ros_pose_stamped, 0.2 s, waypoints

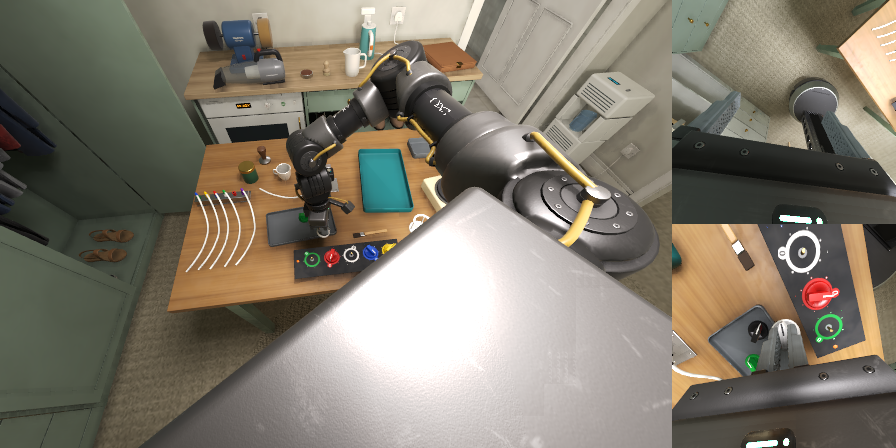R 436 -262 102, -8 -6 -100, -72 70 2, 11. L 448 447 410, 0 0 -100, 0 -100 0, 110. Base. Head -38 57. Camera 105 -43 744, 42 -34 -84, -62 -78 0
right_pose: {position: {x: 0.4365, y: -0.2625, z: 0.1018}, orientation: {x: 0.388, y: -0.920, z: 0.012, w: 0.047}}
right_gripper: {position: 0.0108}
left_pose: {position: {x: 0.4483, y: 0.4471, z: 0.4103}, orientation: {x: 1.000, y: 0.000, z: 0.000, w: 0.000}}
left_gripper: {position: 0.1100}
base: {forward: 0.0000, left: 0.0000, turn_left: 0.000}
head: {pan: -0.670, tilt: 1.002}

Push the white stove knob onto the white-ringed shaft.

right_pose: {position: {x: 0.4133, y: -0.2693, z: 0.1017}, orientation: {x: 0.537, y: -0.842, z: 0.044, w: 0.036}}
right_gripper: {position: 0.0000}
left_pose: {position: {x: 0.4484, y: 0.4470, z: 0.4103}, orientation: {x: 1.000, y: -0.001, z: 0.000, w: 0.000}}
head: {pan: -0.668, tilt: 1.001}
